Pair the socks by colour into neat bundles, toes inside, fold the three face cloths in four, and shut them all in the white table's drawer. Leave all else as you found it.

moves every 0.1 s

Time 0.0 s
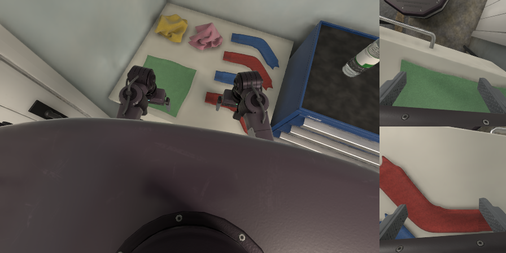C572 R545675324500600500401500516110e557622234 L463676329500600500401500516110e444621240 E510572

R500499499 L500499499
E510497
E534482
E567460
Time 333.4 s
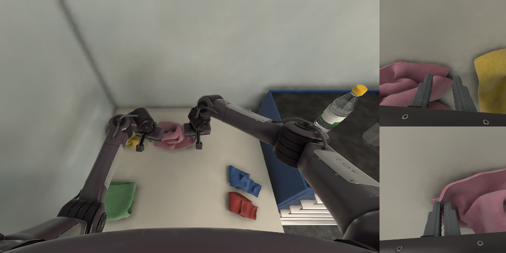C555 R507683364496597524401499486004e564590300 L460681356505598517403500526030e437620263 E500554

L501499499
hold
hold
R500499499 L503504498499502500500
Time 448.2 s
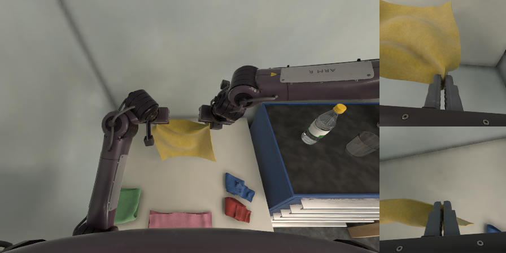C555 R518637352483589543598518501003e594543301 L470637352500590543400500501005e446625252 E500554

hold
hold
hold
hold
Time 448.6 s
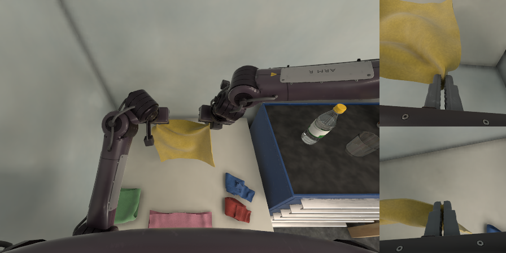C555 R518637352483589543598518501003e594543301 L470637352500590543400500501005e446625252 E500554

hold
hold
hold
hold
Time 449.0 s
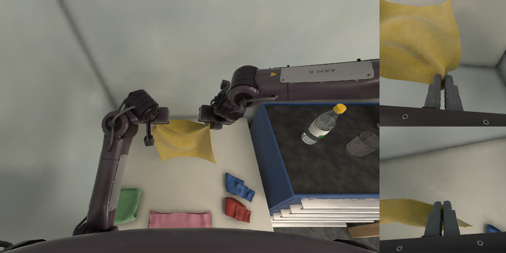C555 R518637352483589543598518501003e594543301 L470637352500590543400500501005e446625252 E500554

hold
hold
hold
hold
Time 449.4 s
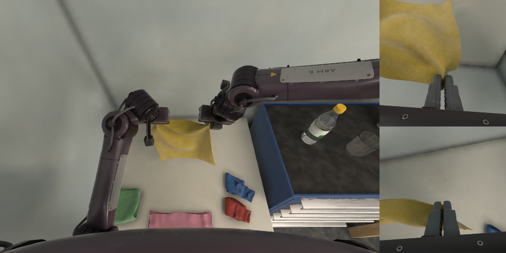C555 R518637352483589543598518501003e594543301 L470637352500590543400500501005e446625252 E500554

hold
hold
hold
hold
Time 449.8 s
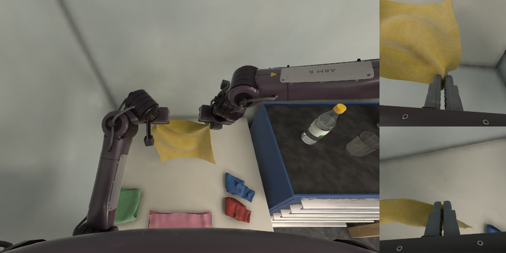C555 R518637352483589543598518501003e594543301 L470637352500590543400500501005e446625252 E500554

hold
hold
hold
hold
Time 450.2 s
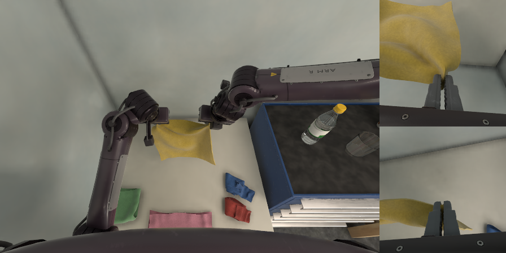C555 R518637352483589543598518501003e594543301 L470637352500590543400500501005e446625252 E500554

hold
hold
hold
R499503503500500499500 L497500503
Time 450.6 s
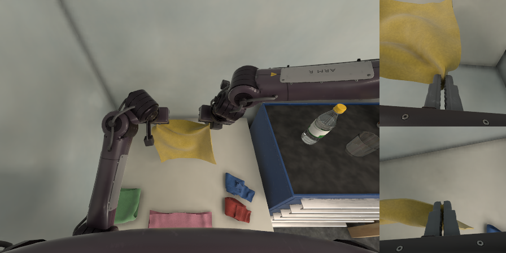C555 R518637352483589543598518501003e594543301 L470637352500590543400500501005e446625252 E500554

R499507507501500497500e487500507 L495501507
R498509508501500497500 L494501509501499500500
R498509508501501497500 L494501509
R499509507501501497500 L494501508501500500500
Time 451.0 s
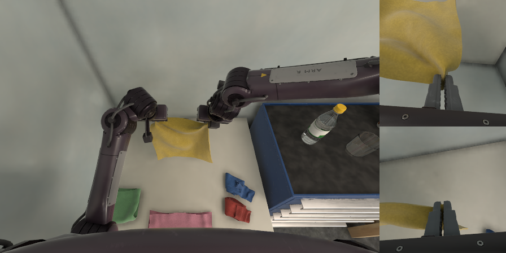C555 R517641356487589544599514500003e589543303 L468638356500590544400500500005e445624254 E500554

R500507507501501497500 L495501507
R500503504 L497500504
R500501500
hold
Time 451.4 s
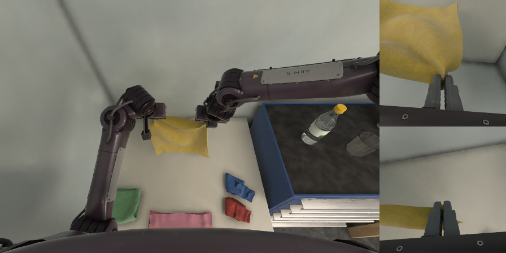C555 R517643358489589545599512500003e586545305 L466639358500590544400500500006e444624256 E500554

hold
hold
hold
hold
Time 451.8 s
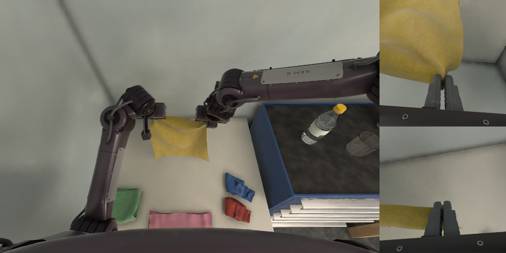C555 R517643358489589545599512500003e586545305 L466639358500590544400500500006e444624256 E500554

hold
hold
hold
hold
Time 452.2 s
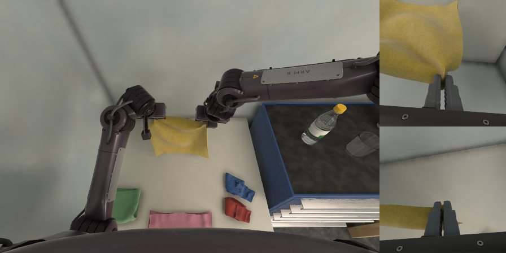C555 R517643358489589545599512500003e586545305 L466639358500590544400500500006e444624256 E500554

hold
hold
hold
hold
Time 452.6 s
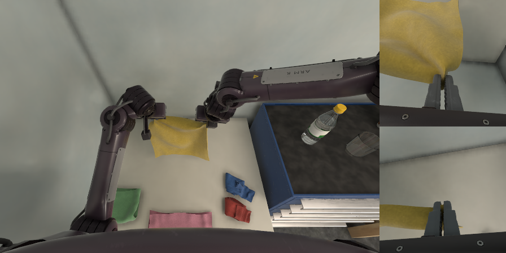C555 R517643358489589545599512500003e586545305 L466639358500590544400500500006e444624256 E500554

hold
hold
hold
hold
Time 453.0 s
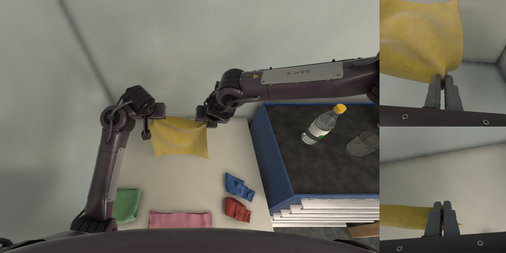C555 R517643358489589545599512500003e586545305 L466639358500590544400500500006e444624256 E500554

hold
hold
hold
hold
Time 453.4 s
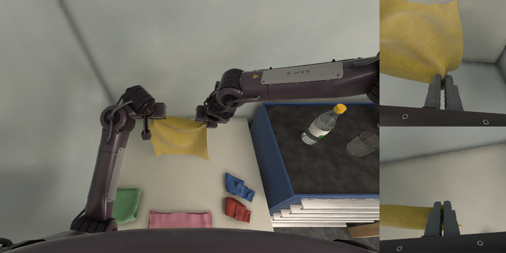C555 R517643358489589545599512500003e586545305 L466639358500590544400500500006e444624256 E500554

hold
hold
hold
hold
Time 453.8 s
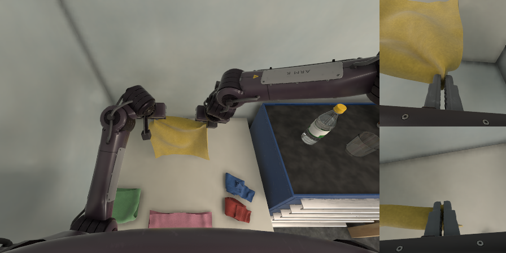C555 R517643358489589545599512500003e586545305 L466639358500590544400500500006e444624256 E500554

hold
hold
hold
hold
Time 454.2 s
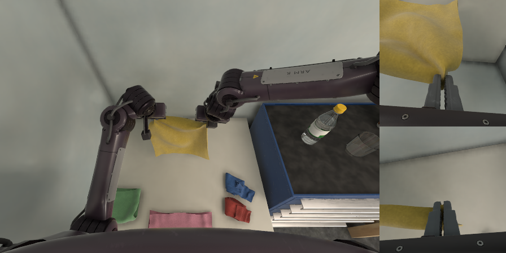C555 R517643358489589545599512500003e586545305 L466639358500590544400500500006e444624256 E500554

hold
hold
hold
hold
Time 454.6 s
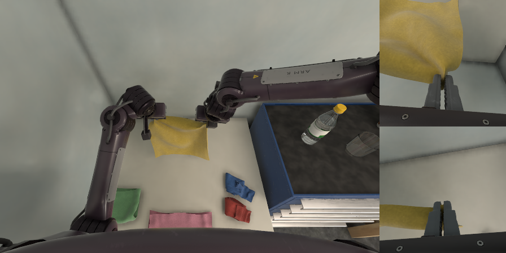C555 R517643358489589545599512500003e586545305 L466639358500590544400500500006e444624256 E500554

hold
hold
hold
hold
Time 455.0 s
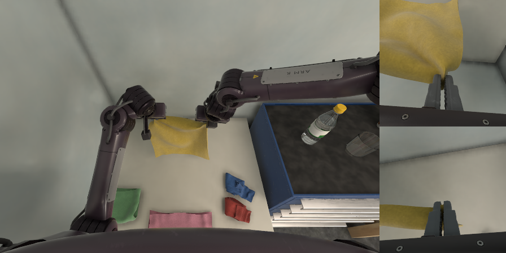C555 R517643358489589545599512500003e586545305 L466639358500590544400500500006e444624256 E500554

hold
hold
hold
hold
R500500506505496499500 L500501505501500500500
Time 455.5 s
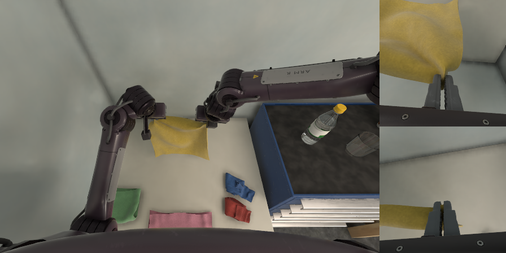C555 R517643359489588546599512501003e586545305 L466639358500590545400500500006e444624256 E500554

R500502513509492500500 L500502511
R499505512511490501500 L500504510501500500500
R499506506511490501500 L501507504
R500508496507493500500 L500510495
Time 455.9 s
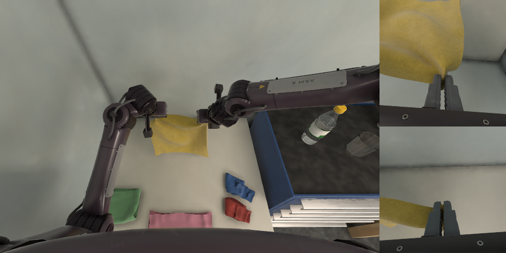C555 R517646363482581556598511516003e589546303 L467642362500589545400500501006e441623258 E500554

R499510488503496500500 L499512487
R498513479 L499514478499500500500
R499516472 L499517471498500500500
R500517470498500500500e507518496 L500518470497500500500
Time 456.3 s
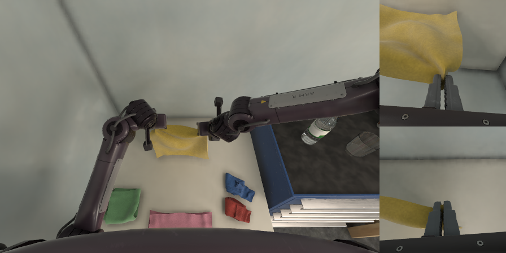C555 R516652354480580556598511518003e591550303 L467649352500590544400500501005e438625250 E500554

R501515471496501500500 L500516472496500500500
R501514473495501500500 L500515473496499500500
R500515473495501500500 L499515473496499500500
R499515474494501500500 L499516474496500500500
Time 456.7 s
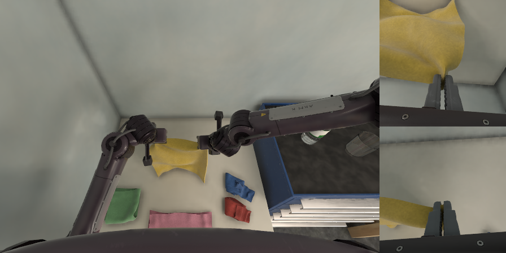C555 R516659342481584550598513515003e593556302 L466656341500592538400500500006e435626241 E500554

R499514476493502499500 L499516476495500500500
R500515478492502499500 L499516478494500500500
R500516479491502499500 L499518479494500500500
R500517481490502499500 L500519480493500500500
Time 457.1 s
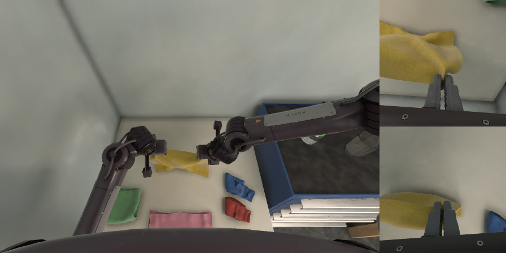C555 R516666333484590540599513511003e592560302 L466664332500595530400500500005e436626234 E500554

R500516483490502499500 L500517483494500500500
R500510489 L500510490496500500500
hold
hold
